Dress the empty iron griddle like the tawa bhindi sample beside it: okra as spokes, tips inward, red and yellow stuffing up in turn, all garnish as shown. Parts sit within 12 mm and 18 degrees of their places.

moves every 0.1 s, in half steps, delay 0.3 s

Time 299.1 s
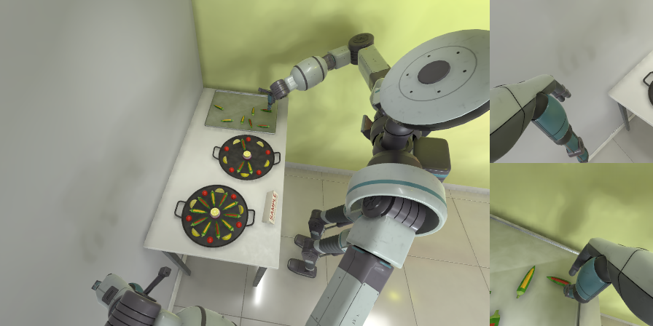C555 R549748538488599504527499596011t521536653i523580654m508554593e651654536 L422692275500600500592500461119t521513652i530370654m506370654e539690228

R496506505502502501500t500497500i499503500
R492516510
R492524512500502500500
R495528509
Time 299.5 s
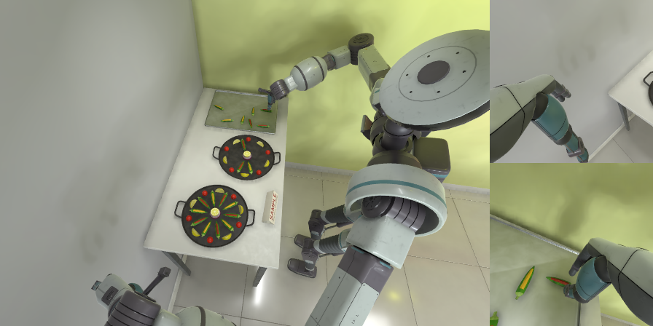C555 R549748538488599505527499596011t521536653i523580654m508554593e651654536 L422692275500600500592500461119t521513652i530370654m506370654e539690228

R498530506
R499528502
R500524500
R501520498
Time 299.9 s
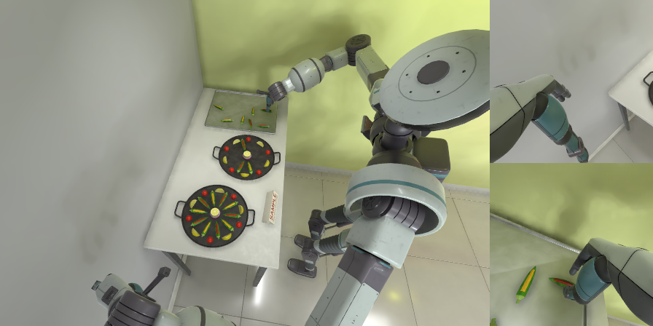C555 R547753541489599505529498596015t521533653i523583655m508554593e649655536 L422692275500600500592500461119t521513652i530370654m506370654e539690228

R500514500
R498510499
hold
hold
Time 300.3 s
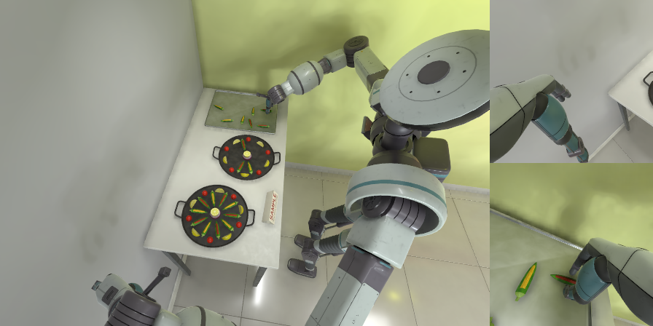C555 R547758541489599505529498596015t521533653i523583655m508554593e647657536 L422692275500600500592500461119t521513652i530370654m506370654e539690228

hold
Rt500504500i500498500
Rt500505500i500496500
Rt500505500
Rt500505500i500496500
Rt500504500i500496500
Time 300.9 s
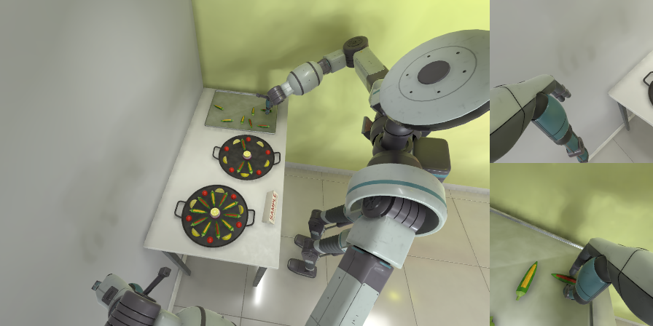C555 R547759541488599505529498596014t521534653i523583655m508554593e647658536 L422692275500600500592500461119t521513652i530370654m506370654e539690228

Rt500504500i500496500
Rt500505500i500496500
Rt500502500i500501500
Rt500503499i500497499m500500499
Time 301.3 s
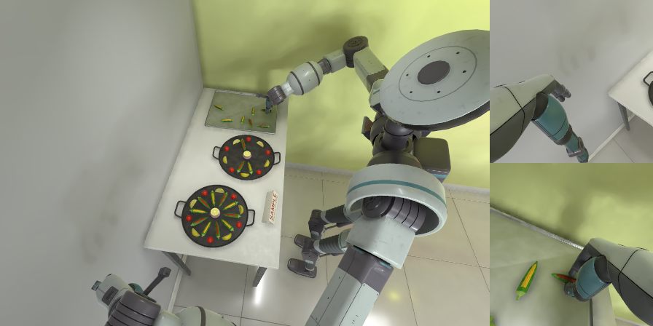C555 R547759540488599505529498596006t521539653i523578655m508554593e647658536 L422692275500600500592500461119t521513652i530370654m506370654e539690228

R501504503m500500497
R501494503t501504499i501495499m500499496
R500480500m500500496
R498460493m500500496
R495442484501498498500t500504499i500497499e506480502
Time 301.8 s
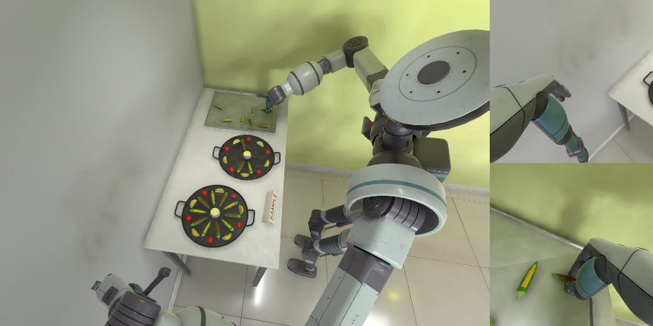C555 R547759541488599505529498596004t521541653i524576655m508554592e647658536 L422692275500600500592500461119t521513652i530370654m506370654e539690228

R490442461501494498500e499480502
R483456429500488500500e489490501
R480474407500482500500e477498501
R478492400501476498500e466504502
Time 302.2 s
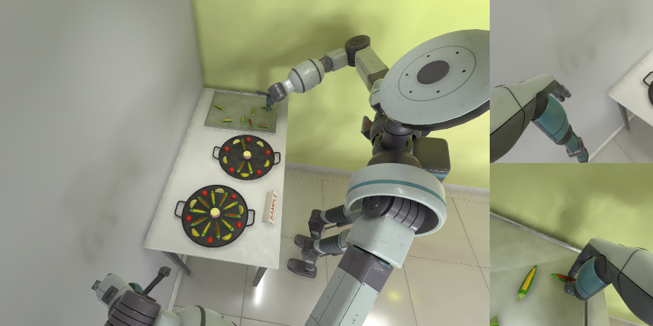C555 R547751539488599505528498596003t522541653i524575655m509554587e648656536 L422692275500600500592500461119t521513652i530370654m506370654e538690228

R475500397499472497500e460508500
R475500397498470499500e460504500
R475500397497470501500
R479504396498468499500
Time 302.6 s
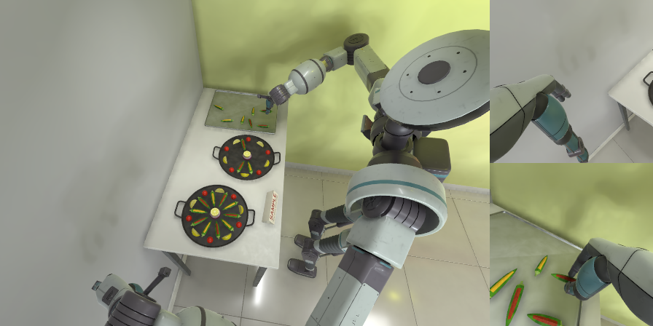C555 R543745522488599505516497599003t521541653i524575655m509554586e644655536 L422692275500600500592500461119t521513652i530370654m506370654e539691228

R476500398500468500500
R476500398500468500500e445506495
R476502398498470499500e437506492
R475500397498472499500e432508488
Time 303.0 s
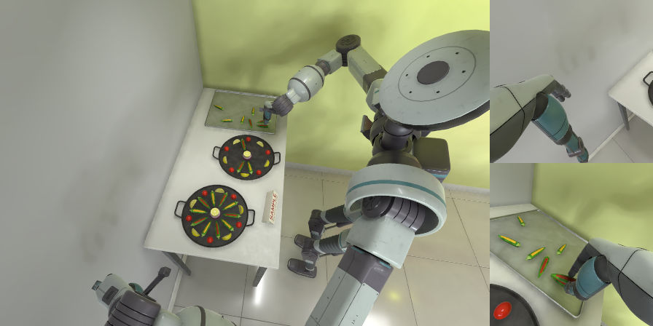C555 R538745501488599501494498600003t521541653i524575655m509554586e635656536 L422692275500600500592500461119t521513652i530370654m506370654e538690228

R476504400498476499500e429514485
R478504407499480502500e428514483
R484516421500484500500e434518483
R487524443498490499500e451522484
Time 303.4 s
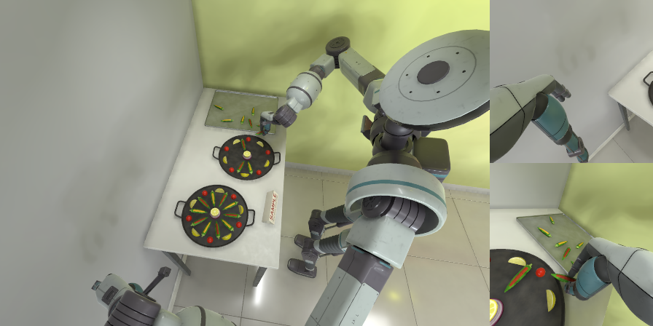C555 R534745479488599499473498596003t521541653i524575655m509554586e622659534 L422692275500600500592500461119t521513652i530370654m506370654e538690228

R492522468498494499500e470516488
R498514487
hold
hold
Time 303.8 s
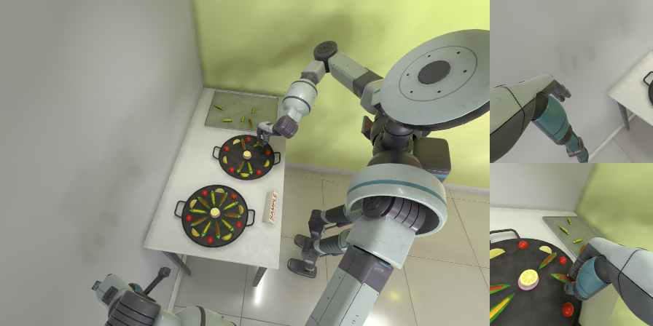C555 R530748462488599498462498592003t521541653i524575655m509554586e608662530 L422692275500600500592500461119t521513652i530370654m506370654e539690228

hold
R501510503500502500500
R501522503500504500500
R502530501
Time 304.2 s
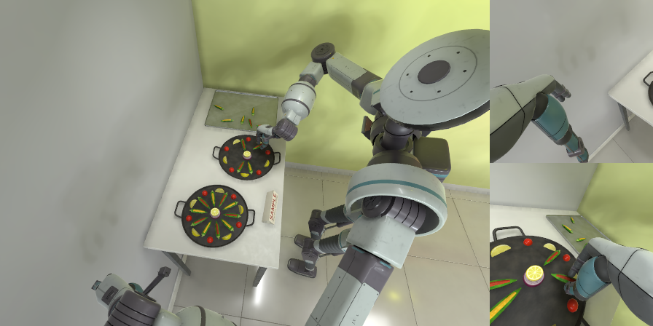C555 R530750461488599497461498592003t521541653i524575655m509554586e607663529 L422692275500600500592500461119t521513652i530370654m506370654e539690228

R500530500
R502528501
R500522500
R500516500e494504498
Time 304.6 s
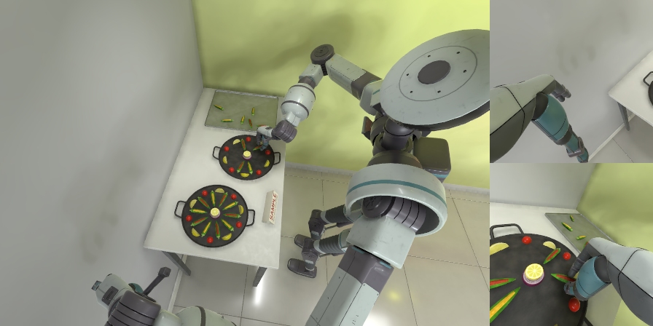C555 R530753461488599497462498593003t521541653i524575655m509554586e606666528 L422692275500600500592500461119t521513652i530370654m506370654e539690228

R500512500
hold
hold
hold
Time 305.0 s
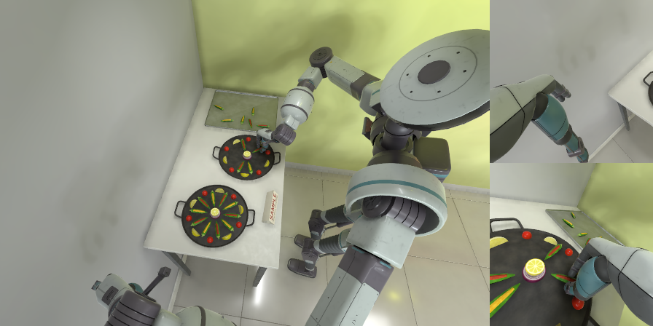C555 R530758461488599497462498593003t521541653i524575655m509554586e606668528 L422692275500600500592500461119t521513652i530370654m506370654e539690228

hold
Rt500503499i500498499
Rt500501500i500499500
Rt500499500i500501500
hold
Rt500498500i500501500
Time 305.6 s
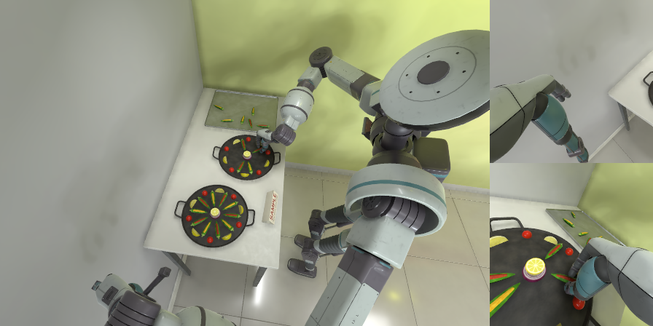C555 R530759461488599497462498593003t521542653i524576655m509554586e606668528 L422692275500600500592500461119t521513652i530370654m506370654e538690228

Rt500498500i500501500
Rt500496500i499503500
Rt500495500
hold
Rt500496501i500499500
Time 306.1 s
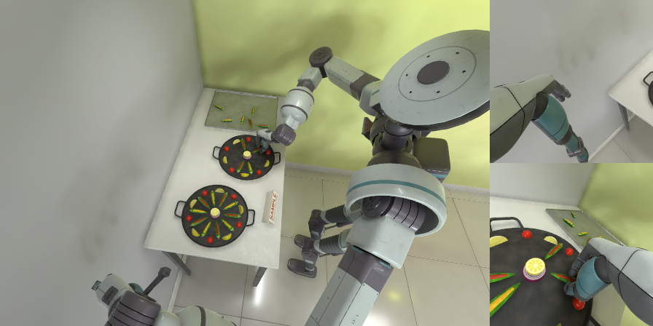C555 R530759461488599497462498593005t521541653i524578655m509554586e606668528 L422692275500600500592500461119t521513652i530370654m506370654e538690228

R500498500t500496501i500499500
R500484500
R497466501
R489446515499504502500t500501500m500500503e508470507
R477438532500508500500i500501500e510460509
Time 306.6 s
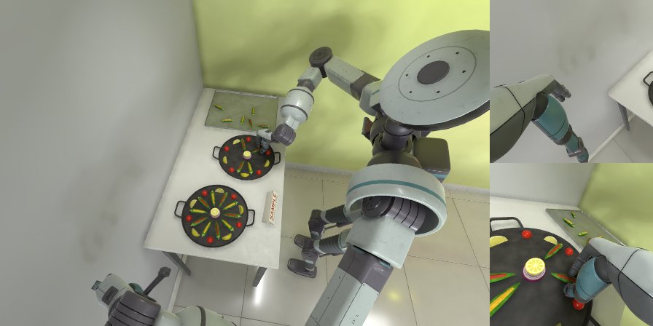C555 R530758461489599497462498593010t521536653i523579655m509554586e606668528 L422692275500600500592500461119t521513652i530370654m506370654e538690228

R457452560500516500500m500500503e508466507
R440472579500524500500m500500503e503478503
R432490593500530500500e494488498
R431496595500534500500m500501503e483494494
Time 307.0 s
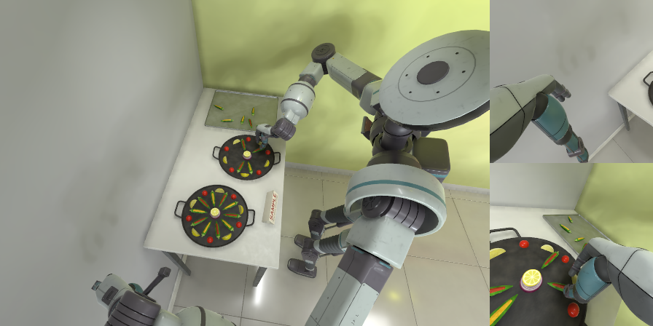C555 R528749464488599497465498594011t521535654i523579655m509554588e607663530 L422692275500600500592500461119t521513652i530370654m506370654e538690228

R434500592500536500500e473500491
R435500588502538501500e466504489
R435498588502538501500e461502485
R438500587502538501500e457504482
